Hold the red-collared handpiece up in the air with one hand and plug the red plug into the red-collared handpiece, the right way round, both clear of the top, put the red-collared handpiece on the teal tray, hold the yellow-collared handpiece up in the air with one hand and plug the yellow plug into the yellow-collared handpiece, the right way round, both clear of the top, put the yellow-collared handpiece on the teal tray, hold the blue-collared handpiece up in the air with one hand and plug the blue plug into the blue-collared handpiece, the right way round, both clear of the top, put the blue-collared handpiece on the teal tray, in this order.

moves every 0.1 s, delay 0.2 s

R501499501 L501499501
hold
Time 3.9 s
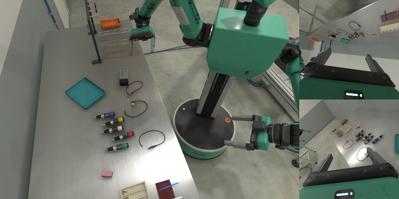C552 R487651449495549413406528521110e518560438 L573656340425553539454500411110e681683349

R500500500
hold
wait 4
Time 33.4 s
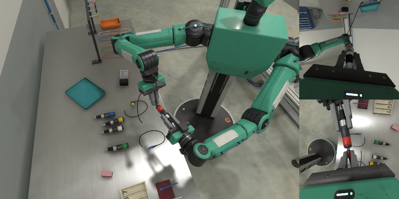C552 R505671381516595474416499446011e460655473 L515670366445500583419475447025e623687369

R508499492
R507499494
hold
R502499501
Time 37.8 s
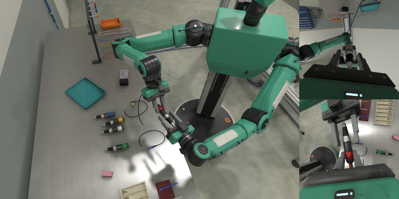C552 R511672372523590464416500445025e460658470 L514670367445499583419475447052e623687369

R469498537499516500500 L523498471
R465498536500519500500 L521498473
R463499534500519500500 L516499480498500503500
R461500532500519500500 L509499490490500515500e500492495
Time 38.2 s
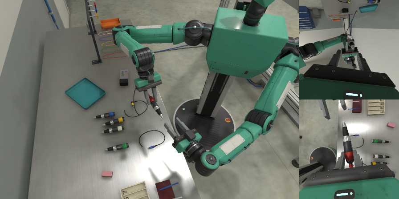C552 R500672386518590460409500459025e460649492 L521670356445499583419475446052e626684365

R460499531500519500500 L504499498482500527500e498495498
R460499531500519500500e518472539 L502499501479500532500
R460499531500519500500e519475535 L501499501478500532500
R459499531500519501500 L501499501478500532500
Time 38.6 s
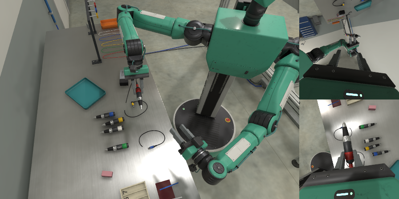C552 R482673400506590457401500487025e466633516 L525670350445499583427451452052e627682363

R460500531500519501500 L502499502481500529500
R460499531499519500500 L502499501489500518500
R460499532499519500500
R461499532500519501500
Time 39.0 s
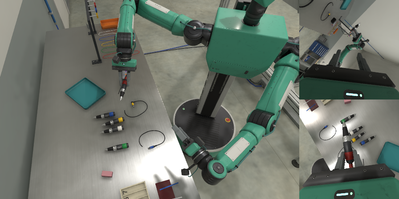C552 R464673413493590457401500516025e475622530 L525670350445499584460412473052e626682364

R460500532500519501500
R460499531500519500500e510493510
R461499532500519500500e508496508
R461499532500519501500
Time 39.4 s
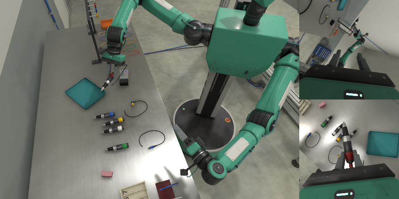C552 R448674425483590460408500540025e483615539 L525670350445499584465409476052e626682364

R460499533500519501500
R460499533500519501500
R461501532500519500500
R461504530500519500500
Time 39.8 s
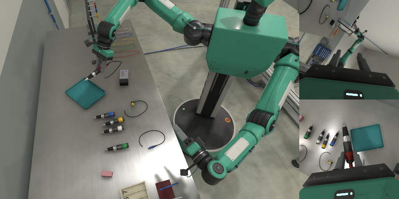C552 R428674441471590468426500567025e487612542 L525670350445499584465409476052e626682364

R462511527500519501500
R466523521500519501500e488507489
R471533513500517501500
R479542504500511501500
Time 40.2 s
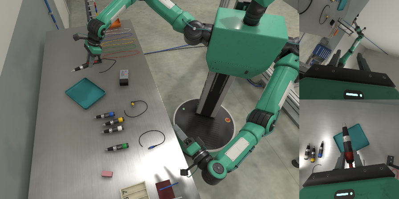C552 R410678454463590477448500586025e487610541 L525670350445499584465409476052e626682364

R485549498500506501500
R487551494
R488550494
R489545494
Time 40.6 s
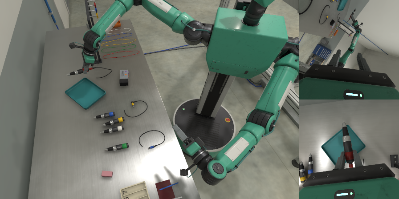C552 R400696457459590485465500594025e480615534 L525670350445499584465409476052e626682364

R492536495
R497519497
R501505499
hold
